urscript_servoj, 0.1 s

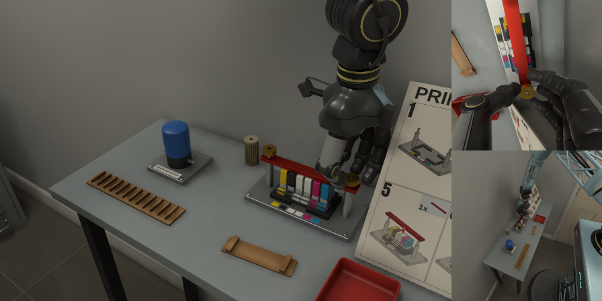R joints 47 66 0 91 3 21 -29, 547 -513 108, 4 -2 -100, 94 -35 5, 28, tips 0 -23 173, 30 9 173, 0 29 178, -30 16 175. Torso joints 806. Camera -22 -605 536, 71 42 -56, 47 -88 -6
servoj([0.8218, 1.1483, 0.0030, 1.5879, 0.0461, 0.3605, -0.5104])
rq_move(208)
set_thumb([0.000, -0.023, 0.173])
set_index([0.030, 0.009, 0.173])
set_middle([0.000, 0.029, 0.178])
set_ring([-0.030, 0.016, 0.175])
set_torso([0.806])

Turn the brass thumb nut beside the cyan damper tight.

servoj([0.8588, 1.1475, 0.0468, 1.5869, -0.0415, 0.3679, -0.6495])
rq_move(189)
set_thumb([0.000, -0.033, 0.176])
set_index([0.030, 0.025, 0.177])
set_ring([-0.030, 0.028, 0.177])
